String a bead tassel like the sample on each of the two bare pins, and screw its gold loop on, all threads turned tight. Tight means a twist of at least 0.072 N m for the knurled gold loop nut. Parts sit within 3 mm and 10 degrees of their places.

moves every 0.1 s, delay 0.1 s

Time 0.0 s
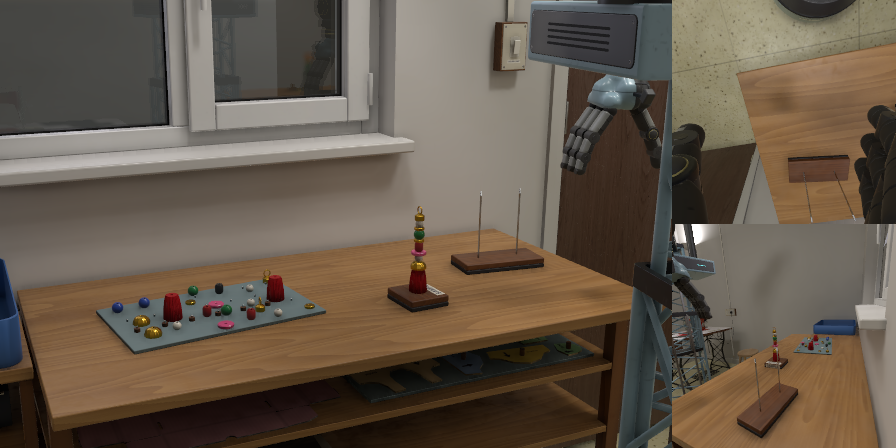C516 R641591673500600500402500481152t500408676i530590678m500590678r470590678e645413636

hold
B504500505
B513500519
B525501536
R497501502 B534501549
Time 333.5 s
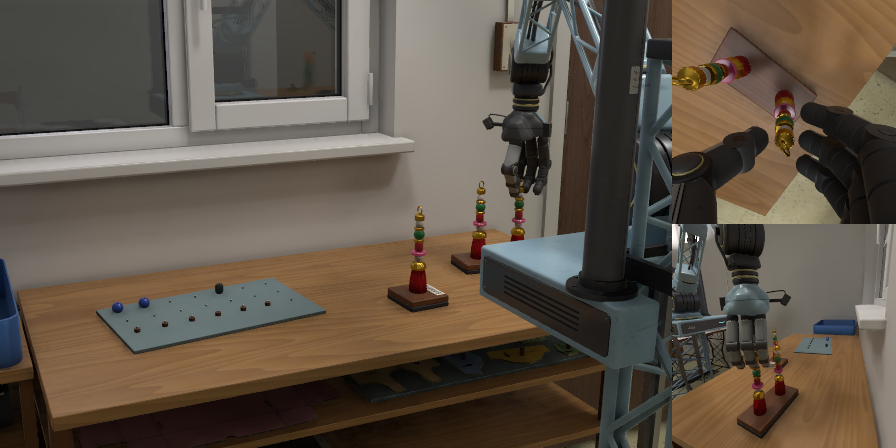C516 R609618738500600500556500583029t500472675i530524678m500525678r470524678e602486642

R501500500500477500500t500504500i500496500m500495500r500496500
Rt500504500i500496500m500496500r500496500
R499500500t500504500m500497500r500496500
R500501500500506500500t500504500m500500499
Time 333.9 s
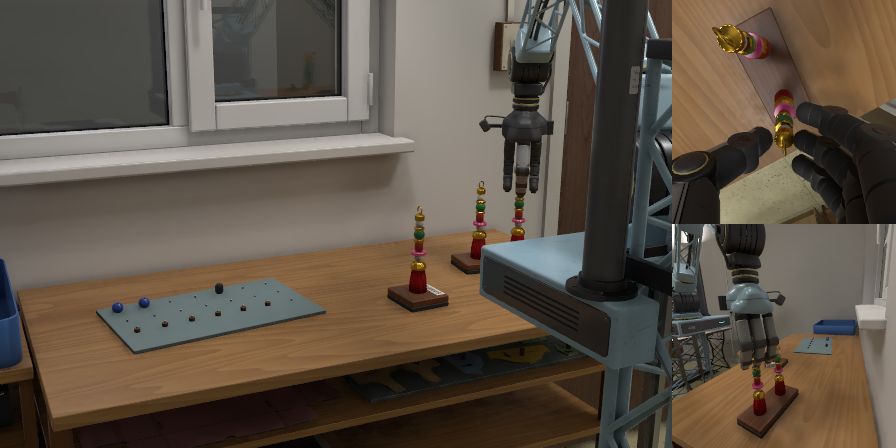C516 R609618739500600500520500598019t500477675i530519678m500519678r470519678e607485643

R499501500500524500500t500501500i500501500m500498499r500500499
R499501500500541500500t500503499i500499500m500497499r500500499
R500501500500547500500t500504498m500495499r500499499
R501500500500548500500t500505498i500498499r500498500
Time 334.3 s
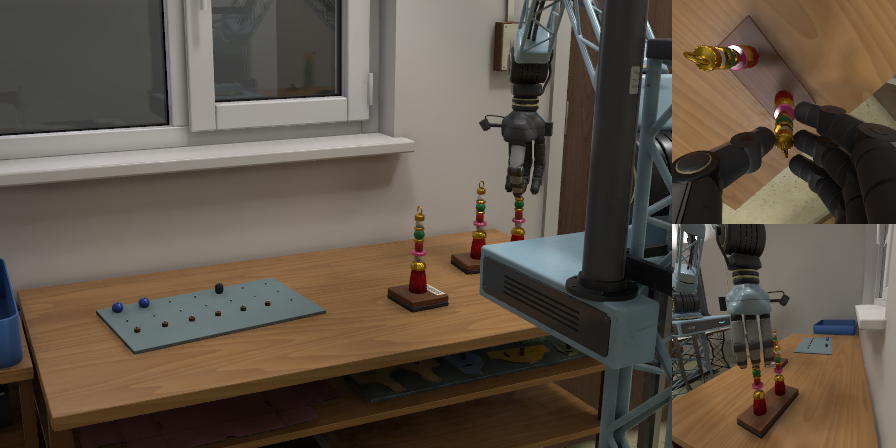C516 R609619739500600500551500586017t500479676i530518678m500519678r470517677e603486643

R500500500500548500500t500506498i500498499m500495499
R500501500500547500500r500498500
R500501499499547500500t500507497i500497499m500494498r500497499
R501501500499548500500
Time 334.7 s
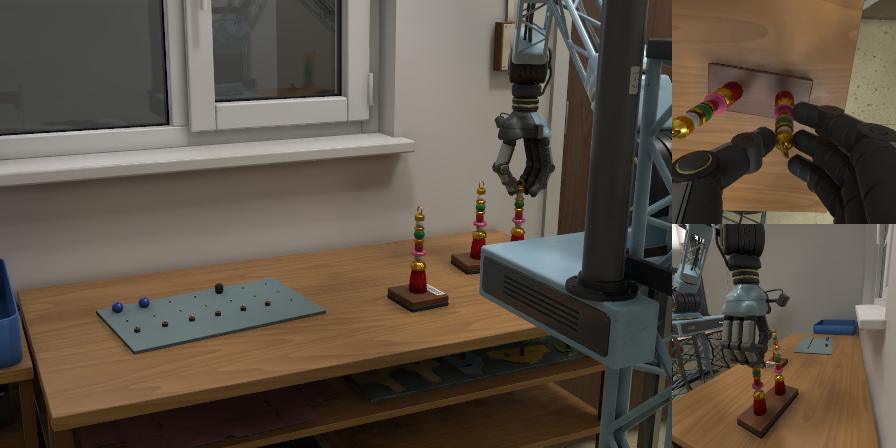C516 R609619739500600500595500530015t500480675i530516677m500518678r470516677e594488642

R500501500500547500500i500498500
R500500499500546500500t500507498r500499500
R501500499500546500500m500493498
R501501500500545500500
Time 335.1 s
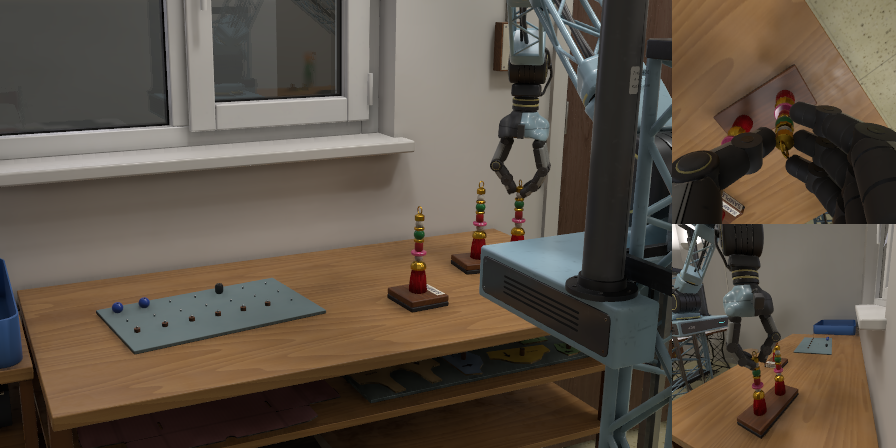C516 R609619739500600500591501460014t500481675i530514676m500518678r470513676e586491642

R500500500499545500500t500506498m500494499
R500501500499545500500t500503499m500498500
R500501500500546499500t500500499m500500499
R500500499500535499500t500499500i500501500m500500499r500501500
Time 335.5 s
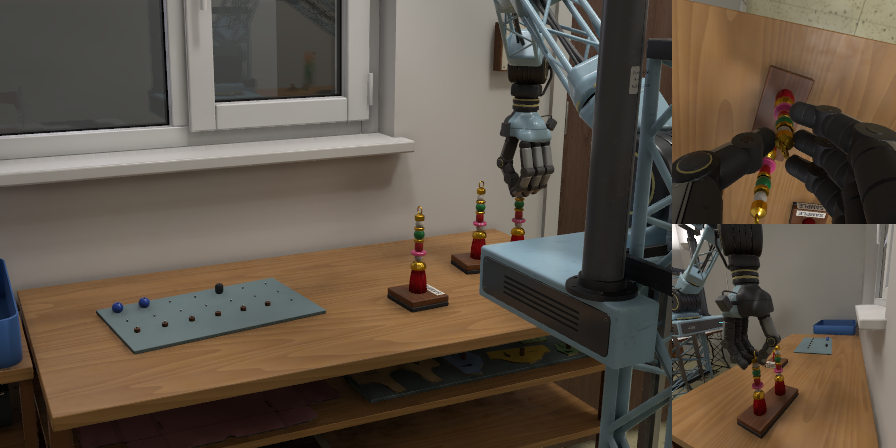C516 R609619739499600500545500411015t500480675i530514677m500518678r470513676e577495642

R500501499500516500500t500499500i500502500m500501500r500502500
R501500500500504500500t500499500m500501500
R501499500t500498500i500503500m500502500r500503500
R500499500t500495500i500507501m500505500r500507501
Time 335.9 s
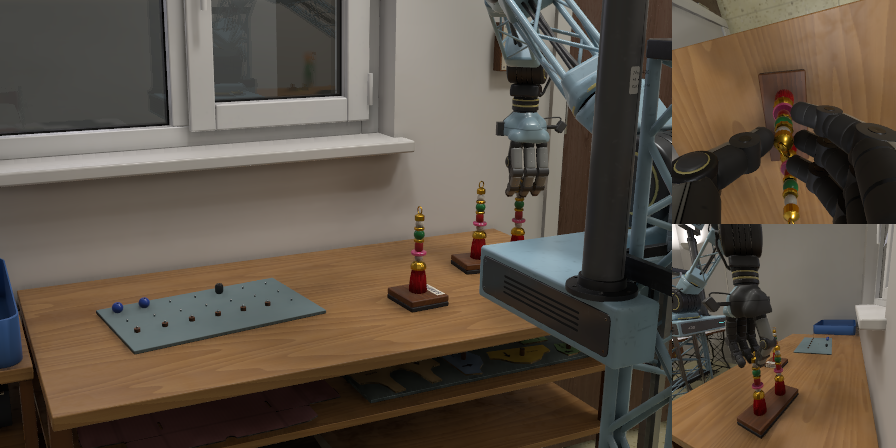C516 R609619739500600500513500401019t500478675i530515677m500520678r470514676e573497642

Rt500494500i500508501r500508501
Rt500496500i500507501r500507501
Rr500505501
hold
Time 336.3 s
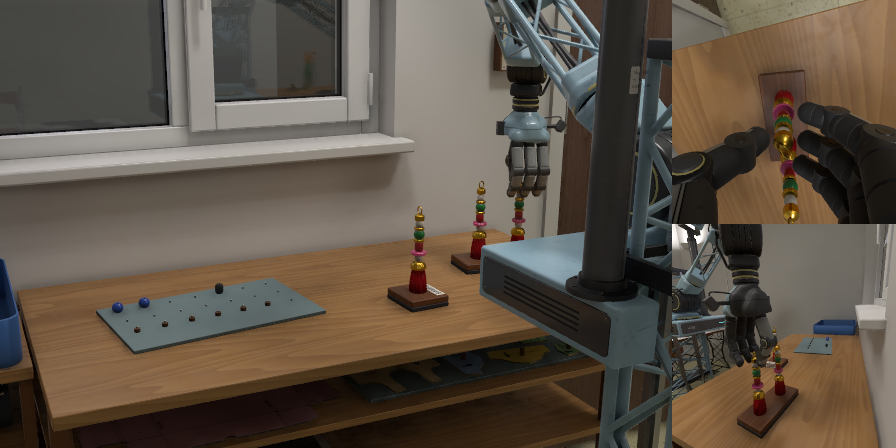C516 R609619739500600500514500401028t500473675i530522677m500524678r470522677e573497642

R500500500500490500500
R500499500500471500500i500501500
R500499500500458500500
R501499500500455500500
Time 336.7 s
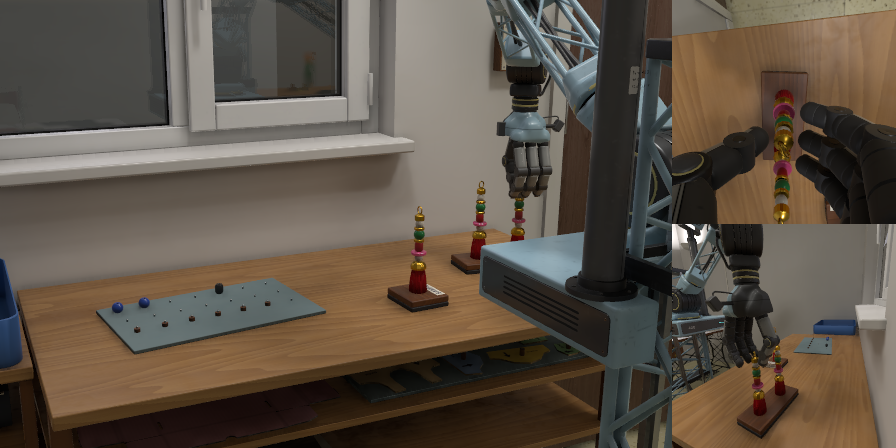C516 R609619739500600500534500406029t500473675i530524678m500525678r470524678e575495642

R500500500500455501500
R499499500500454501500
R500499499500454500500
R500499500501454500500t500501500i500498500m500497500r500498500
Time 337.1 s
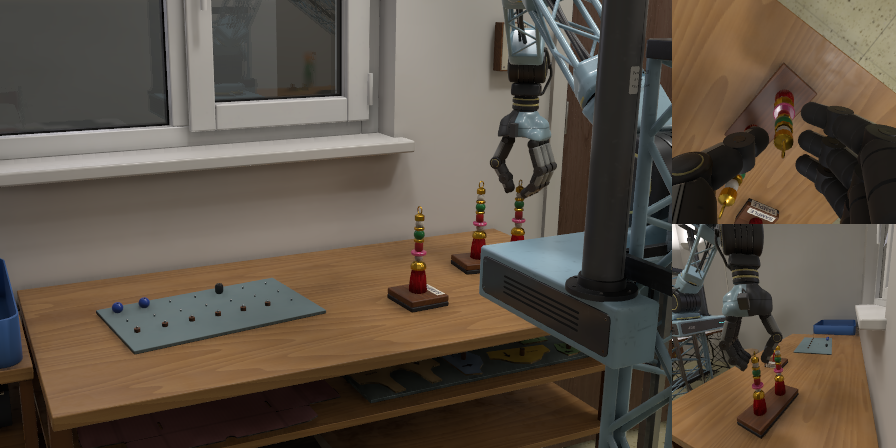C516 R609618739500600500586500449029t500473675i530525678m500525678r470524678e584491642

R500500500501454500500t500504500i500496500m500495500r500495500
R501500499500457500500
R500500500500473500500i500496500m500495500r500495500
Rt500504500i500496500m500496500r500496500
